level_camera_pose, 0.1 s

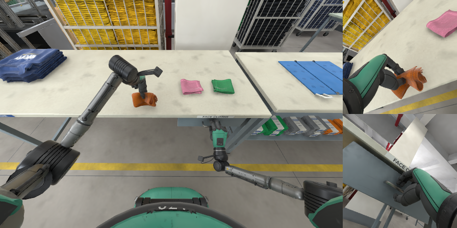R 237 574 364, 0 33 94, 1 -94 33, 29, tips 15 25 124, 24 69 125, 6 69 125, -10 40 66, -21 39 59. L -137 383 425, 0 100 0, 6 0 -100, 6, tips 14 -29 125, 25 -50 126, 6 -51 126, -10 -43 56, -22 -42 51. Base. Head 0 45. Camera 1283, 0 79 61, 100 0 0
R559644341500533594501406533029t500500500i500500500m500500500r500500500l500500500 L466596356500600500506500400006t500500500i500500500m500500500r500500500l500500500 B500500500 E500500

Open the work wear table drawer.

R559644341500533594501406533028t500501500i500499500m500498500 L466596356500600500506500400000t505462485i494518491m498517490
